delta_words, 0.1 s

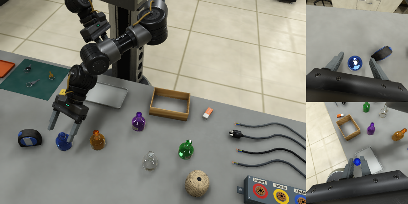R -123 607 782, 50 82 -27, -47 0 -88, 21. L -259 731 477, -35 73 -59, -86 0 51, 78. Camera 1613, 6 75 66, 100 -8 0

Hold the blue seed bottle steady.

R right 0 close 21 L left 1 down 25 near 1 close 12
